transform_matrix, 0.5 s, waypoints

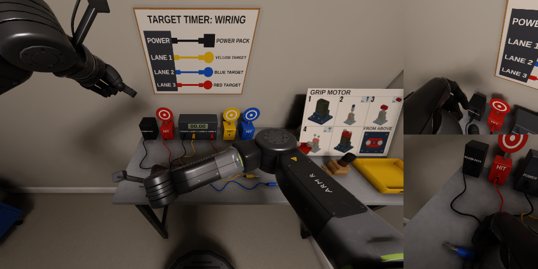R 362 193 16, -5 42 -91, 100 0 -5, 15, tips 17 26 106, 17 68 107, 6 44 74, -10 40 66, -21 39 59. L 488 209 330, 40 -40 -83, -71 -71 0, 14, tips 17 -26 106, 17 -68 108, 7 -44 74, -10 -40 66, -21 -39 59. Base. Head 0 38. Camera 114 3 503, 74 0 -67, 0 -100 0
right matrix: 0.025 0.999 -0.048 0.362 0.909 -0.003 0.417 0.193 0.416 -0.054 -0.908 0.016; gripper: 0.015; thumb: 0.017 0.026 0.106; index: 0.017 0.068 0.107; middle: 0.006 0.044 0.074; ring: -0.010 0.040 0.066; little: -0.021 0.039 0.059
left matrix: 0.586 -0.707 0.396 0.488 -0.584 -0.707 -0.399 0.209 0.562 0.003 -0.827 0.330; gripper: 0.014; thumb: 0.017 -0.026 0.106; index: 0.017 -0.068 0.108; middle: 0.007 -0.044 0.074; ring: -0.010 -0.040 0.066; little: -0.021 -0.039 0.059
base: 0.000 0.000 0.000
head: 0.000 0.664

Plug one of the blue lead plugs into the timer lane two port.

right matrix: 0.018 0.999 -0.050 0.363 0.906 0.005 0.423 0.198 0.423 -0.053 -0.905 -0.005; gripper: 0.007; thumb: 0.017 0.031 0.106; index: 0.018 0.062 0.107; ring: -0.010 0.040 0.065
left matrix: 0.585 -0.708 0.396 0.488 -0.584 -0.706 -0.399 0.208 0.562 0.002 -0.827 0.331; ring: -0.010 -0.040 0.065
head: 0.001 0.663
